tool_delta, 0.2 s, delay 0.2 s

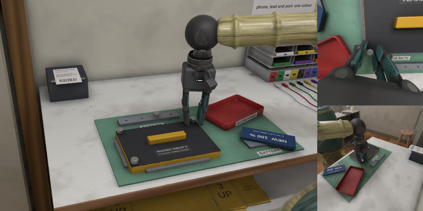R 118 465 818, 0 100 0, -100 0 -3, 26. Camera 513, 2 47 88, 100 -5 0

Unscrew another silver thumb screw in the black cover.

R501500499500500597500
